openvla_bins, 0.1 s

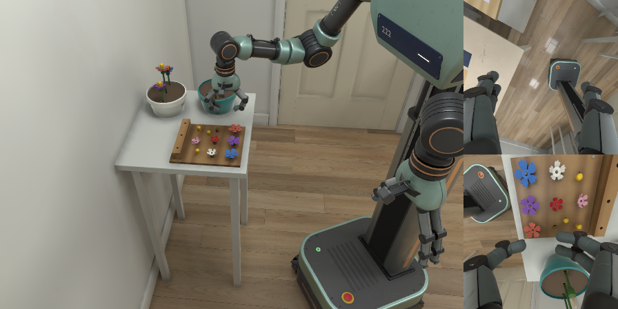R -16 -149 1320, 2 72 69, -99 -7 11, 42, tips 0 -30 130, 12 29 131, -12 29 131. L 308 127 715, 3 72 69, -34 -65 68, 126, tips 0 75 145, 12 -74 147, -12 -74 147. Base. Camera 931, -2 -72 -69

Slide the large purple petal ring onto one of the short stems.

132 144 128 128 128 128 84 128 128 128 128 128 128 128 128 128 128 128 128 128 128 128 255 128 128 128 128 128 128 128 128 128 128 128 128
